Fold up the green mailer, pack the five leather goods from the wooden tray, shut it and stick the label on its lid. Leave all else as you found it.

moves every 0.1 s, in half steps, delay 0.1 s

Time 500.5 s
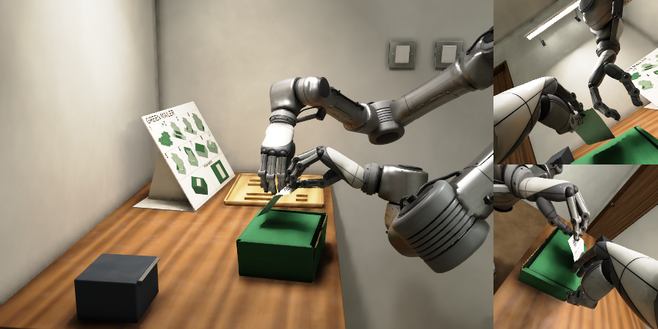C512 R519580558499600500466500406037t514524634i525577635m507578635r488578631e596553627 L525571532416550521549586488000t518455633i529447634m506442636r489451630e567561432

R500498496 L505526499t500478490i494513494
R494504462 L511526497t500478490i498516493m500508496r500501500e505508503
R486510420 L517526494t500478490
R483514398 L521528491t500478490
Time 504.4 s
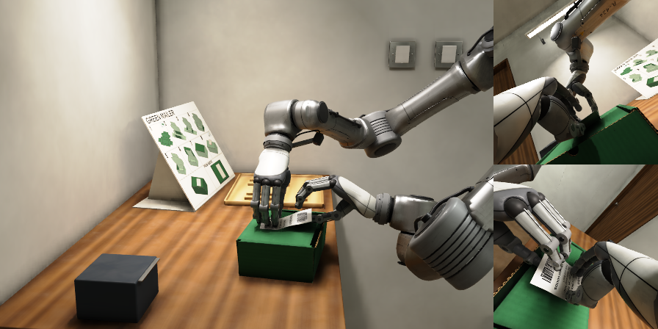C512 R514591534499600500466500406037t514524634i524577635m507578635r488578631e588558610 L531586531416550522549587488024t515471634i525430635m506431635r489430632e573568432

Rt500499500m500502501 L509496496
L515494495
L525488493
L536482490t500499499
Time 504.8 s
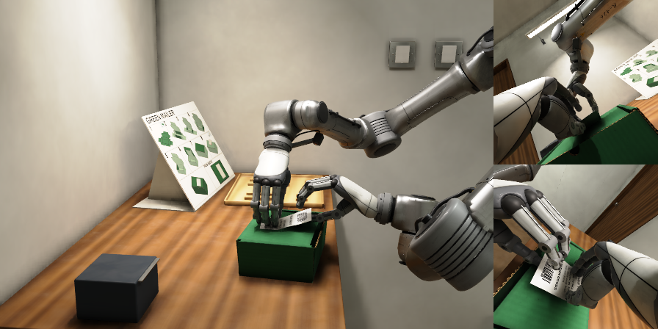C512 R514591534499600500466500406037t514524634i524577635m507578635r488578631e588558610 L532586530416550521549587488023t515470635i525430635m506431635r489430632e574568431

Rt500500501 L541478489500500500500
Rt500504499i500499500m499500500 L540470486498500496500e502500492
Rt501509499i500497500m499498500 L538450474494500478500e496488479
Rt501510498i500496499m500497499 L528438456490500464500t500499499e494478462
